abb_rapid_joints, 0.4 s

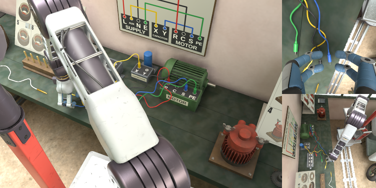R joints -53 63 88 0 29 -139, 565 491 43, 0 0 -100, -98 -21 0, 27, tips 18 -22 130, 18 22 130, -18 22 131, -18 -21 131. Torso joints 545. Base. Camera -11 -83 965, 59 26 -76, 37 -93 -2
MoveAbsJ [-53.1,62.8,88.0,0.4,29.2,-139.3], vmax, fine, tool0;
g_MoveTo 27.5;
Set_thumb [18.4,-21.7,130.4];
Set_index [18.4,21.8,130.4];
Set_middle [-18.4,22.1,130.7];
Set_ring [-18.4,-21.3,130.7];
Set_torso [544.6];
Set_base [0.0,0.0,0.0];

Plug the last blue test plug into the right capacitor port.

MoveAbsJ [-53.1,65.8,86.2,-0.2,28.3,-143.2], vmax, fine, tool0;
g_MoveTo 19.9;
Set_thumb [18.4,-17.7,130.4];
Set_index [18.4,16.8,130.4];
Set_middle [-18.4,17.1,130.7];
Set_ring [-18.4,-16.3,130.7];
Set_base [0.0,0.1,0.0];
